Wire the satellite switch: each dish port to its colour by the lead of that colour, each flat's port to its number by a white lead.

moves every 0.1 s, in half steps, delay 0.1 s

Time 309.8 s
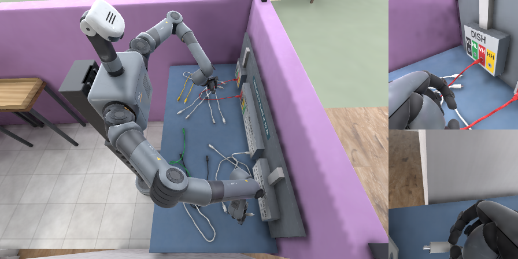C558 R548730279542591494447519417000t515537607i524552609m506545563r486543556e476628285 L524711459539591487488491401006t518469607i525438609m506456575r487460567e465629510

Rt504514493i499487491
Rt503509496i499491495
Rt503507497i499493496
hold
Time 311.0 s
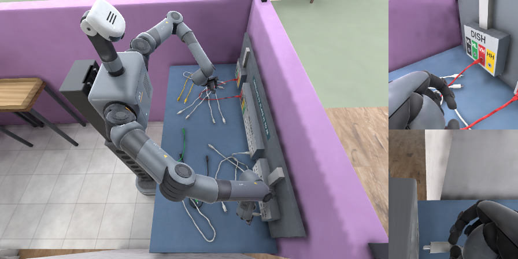C558 R555731279536593498450517415000t515537608i524552610m506545563r486543556e480632289 L524711460539591487489491401006t518469607i525438609m506456575r487460567e465629510

hold
R504502501
R508500501
R508500501
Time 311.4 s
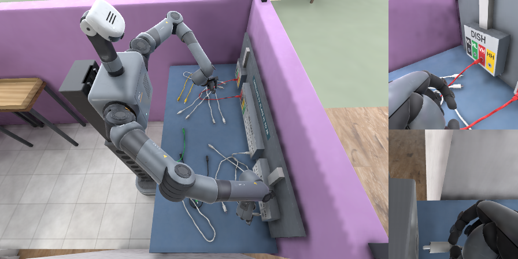C558 R556731279536593498450517415000t515537608i524552610m506545563r486543556e480632289 L524711460539591487489491401006t518469607i525438609m506456575r487460567e465629510

R508502499
R508502499
R508502499
R508498499500500498500t503509496
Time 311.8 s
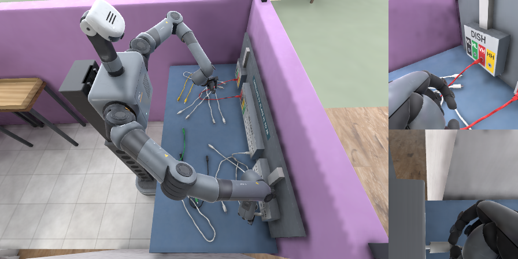C558 R557731280536593498450517415000t515537608i524552610m506545563r486543556e481633290 L524711460539591487489491401006t518469607i525438609m506456575r487460567e465629510

R508494499499500494500t504510495i499490494
R508492499498500491500t504512494i499489492
R510492500498500491500t505513493i499487491
Rt505515492i499486490
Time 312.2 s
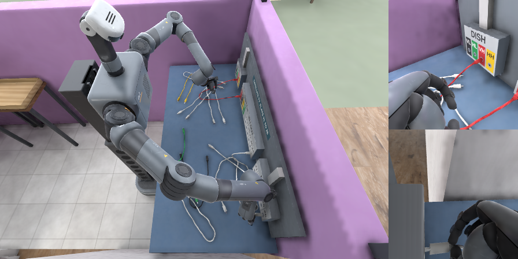C558 R558730279539592497450518415000t514538608i524552610m506545563r486543556e481632290 L524711459540591487488491401006t518469607i525438609m506456575r487460567e465629509

R509498504t506516491i499485489
hold
hold
R513496508 L502504502
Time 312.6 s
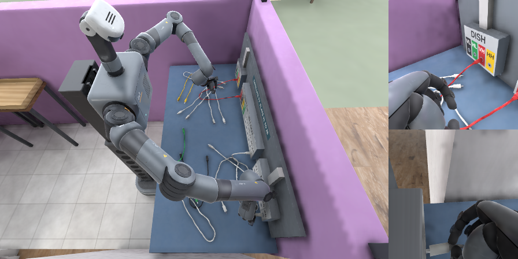C558 R558730279540591496450518415000t514538608i524552610m506545563r486543556e481632289 L524711459540591487488491401006t518469607i525438609m506456575r487460567e465629509

R517494509
R518494512
R522494514
R524496515
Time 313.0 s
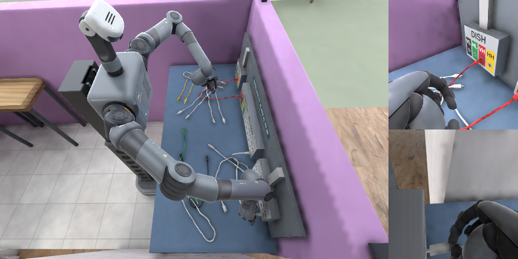C558 R558729279540592496450518415000t514539608i524553610m506545563r486543556e481632290 L524711459540591487488491401006t518469607i525438609m506456575r487460567e465629510

R526496513
R526498513 L504504503
R526498515
R525496517
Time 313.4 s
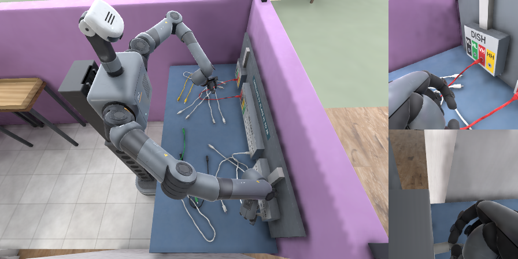C558 R560729279540592496449518416000t514540608i525554610m506545563r486543556e482632291 L524711459540591487488491401006t518469607i525438609m506456575r487460567e465629510

hold
R516498515
R506498511
R499498508
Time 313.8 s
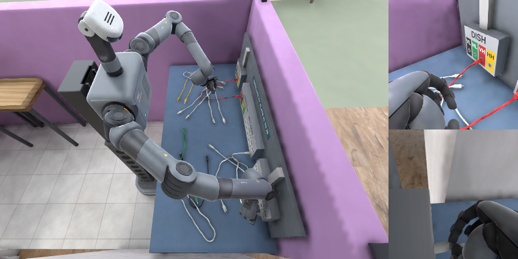C558 R560729280540591496449518416000t514540608i525555610m506545563r486543556e482632291 L524710459540591487488491401006t518469607i525438609m506456575r487460567e465629510

R493498507
R493498505
R493498505 L498502500
R495498503 L498502498
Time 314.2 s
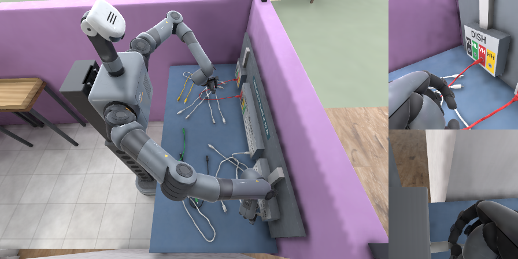C558 R559729280541591496451519415000t515540608i525554610m506545563r486543556e481631290 L524711460539591488489491401006t518469607i525438609m506456575r487460567e464629510

R495498503
R495498503500500500500i499483489
Rt504509494i499489492m500499503r500499503
R497498504t503499498i500500497m500498507r500497506
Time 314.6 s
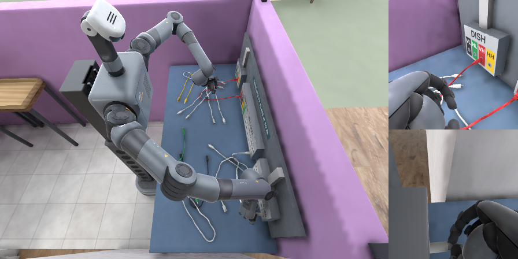C558 R559729280540591497451519415000t515539608i524553610m506545563r486543556e481631289 L524711459539591488489491401006t518469607i525438609m506456575r487460567e465629510

R499496504t503492499i501508498m500500508r500499507
R495490503t503492500i501510499m500501507r500500507
R486474501t502493500m500500505r500500505
R471464505500502500500t500497500i500503501 L500502502
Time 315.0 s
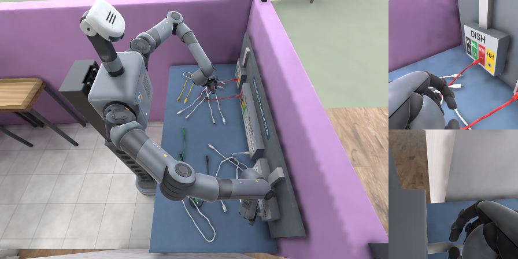C558 R559728280540591497451519415002t517533607i525560608m506544572r487541564e481631289 L524711459539591487489491401006t518469607i525438609m506456575r487460567e465629509

R446468516498522500500m500500502
R424480529496542501500t500501500
R420498538493556503500t500501500
R427514541493564505500
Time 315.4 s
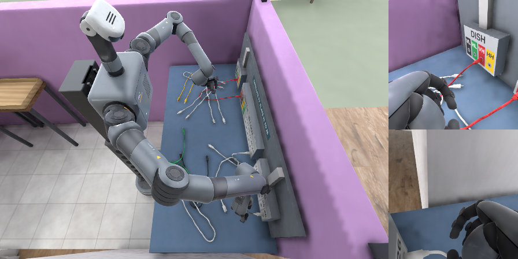C558 R548721283540591489438518423007t517530607i525563609m506544575r487540567e476625285 L524711459539591487488491401006t518469607i525438609m506456575r487460567e465629509

R435528543495568507500
R443534542495570507500e528532525
R448542541494568509500
R452544538497564508500
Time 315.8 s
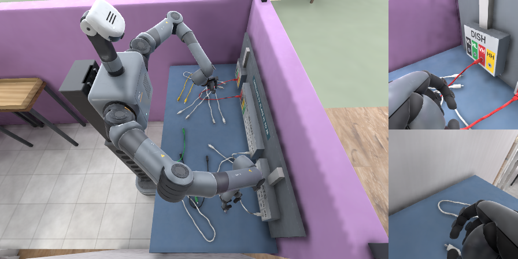C558 R533725291526591468409512461006t518531607i525563609m506544575r487540567e480629289 L524711460539591487489491401006t518469607i525438609m506456575r487460567e465629510

R462546530499548506500
R476542518499530504500
R488526508500514502500
hold
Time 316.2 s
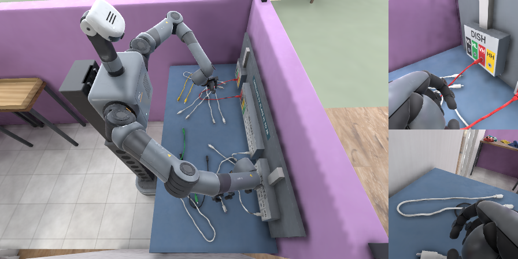C558 R524734297508591460400507496006t518531607i525563609m506544575r487540567e483638293 L524711460539591487489491401006t518469607i525438609m506456575r487460567e465629510

R500502502
R500502502500500500500
hold
R500504498
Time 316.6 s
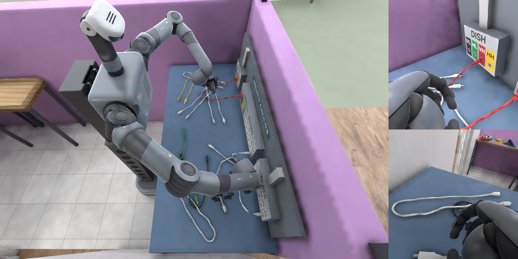C558 R524735297507591459400507498006t518531607i525563609m506544575r487540567e483639293 L524711460539591487489491401006t518469607i525438609m506456575r487460567e465629510

R505518487
R508534479500498500500
R508544481
R505548487500498500500
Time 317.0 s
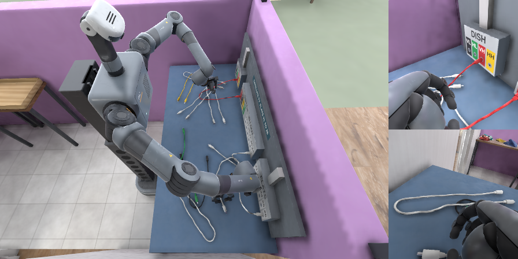C558 R524738295507591459400507498006t518531607i525563609m506544575r487540567e484642294 L524711460539591487489491401006t518469607i525438609m506456575r487460567e465629510

R503538492
R500524498
hold
hold
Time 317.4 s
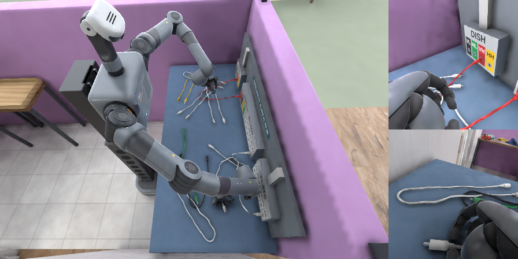C558 R525746293507591459400506497006t518531607i525563609m506544575r487540567e485647297 L524711460539591487489491401006t518469607i525438609m506456575r487460567e465629510

R500502500
hold
Rt500502500i500497500
R500504500t500504500i500495500
R500506500i500495500
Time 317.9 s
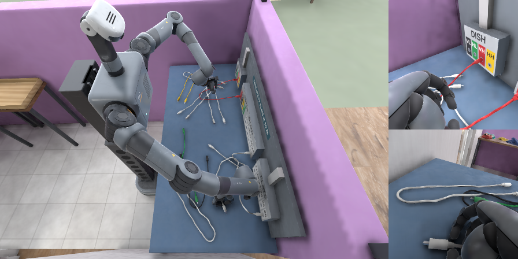C558 R525746293507591459400507497005t518531607i525562609m506544575r487540567e485647297 L524711460539591487489491401006t518469607i525438609m506456575r487460567e465629510

Rt500503500i500495500
Rt500503500i500495500
Ri500495500
Rt500499500i500499499
